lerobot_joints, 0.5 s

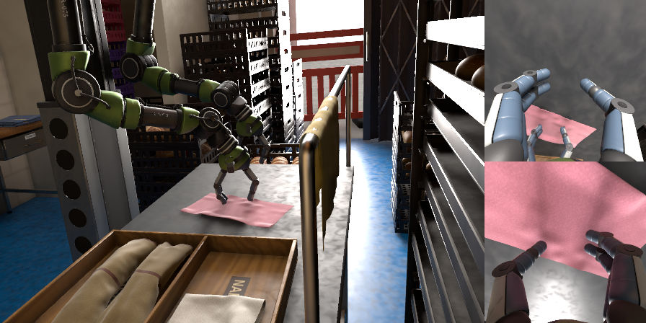R joints -43 -11 85 -27 -41 -136, 357 -7 28, -1 0 -100, -97 -26 1, 59, tips 0 -38 145, 12 39 147, -12 37 146. L joints -7 -26 104 -16 -41 -155, 349 207 76, 0 0 -100, 99 16 0, 46, tips 0 32 146, 12 -31 147, -12 -31 146. Torso joints 836. Base. Camera 717 -1063 470, -29 91 -29, 96 28 -8
{"right_j1.pos": -43.0, "right_j2.pos": -10.6, "right_j3.pos": 84.5, "right_j4.pos": -27.3, "right_j5.pos": -41.2, "right_j6.pos": -136.3, "right_grip.pos": 46, "right_thumb_x.pos": 0.0, "right_thumb_y.pos": -37.6, "right_thumb_z.pos": 145.4, "right_index_x.pos": 11.5, "right_index_y.pos": 38.9, "right_index_z.pos": 146.9, "right_middle_x.pos": -11.5, "right_middle_y.pos": 37.1, "right_middle_z.pos": 146.5, "left_j1.pos": -7.2, "left_j2.pos": -25.6, "left_j3.pos": 104.4, "left_j4.pos": -16.0, "left_j5.pos": -41.2, "left_j6.pos": -154.9, "left_grip.pos": 36, "left_thumb_x.pos": 0.0, "left_thumb_y.pos": 32.1, "left_thumb_z.pos": 145.8, "left_index_x.pos": 11.5, "left_index_y.pos": -30.9, "left_index_z.pos": 146.9, "left_middle_x.pos": -11.5, "left_middle_y.pos": -30.6, "left_middle_z.pos": 146.5, "t1.pos": 835.6, "forward.pos": 0.0, "left.pos": 0.0, "turn_left.pos": 0.0}

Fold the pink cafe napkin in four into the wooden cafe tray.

{"right_j1.pos": -41.9, "right_j2.pos": -12.4, "right_j3.pos": 86.9, "right_j4.pos": -32.0, "right_j5.pos": -45.8, "right_j6.pos": -126.6, "right_grip.pos": 34, "right_thumb_x.pos": 0.0, "right_thumb_y.pos": -29.9, "right_thumb_z.pos": 144.9, "right_index_x.pos": 11.5, "right_index_y.pos": 31.0, "right_index_z.pos": 146.4, "right_middle_x.pos": -11.5, "right_middle_y.pos": 30.3, "right_middle_z.pos": 146.0, "left_j1.pos": -20.8, "left_j2.pos": -21.3, "left_j3.pos": 100.1, "left_j4.pos": -21.4, "left_j5.pos": -42.9, "left_j6.pos": -145.6, "left_grip.pos": 36, "left_thumb_x.pos": 0.0, "left_thumb_y.pos": 32.2, "left_thumb_z.pos": 145.8, "left_index_x.pos": 11.5, "left_index_y.pos": -31.0, "left_index_z.pos": 146.9, "left_middle_x.pos": -11.5, "left_middle_y.pos": -30.7, "left_middle_z.pos": 146.4, "t1.pos": 835.6, "forward.pos": -0.1, "left.pos": 0.0, "turn_left.pos": 0.0}
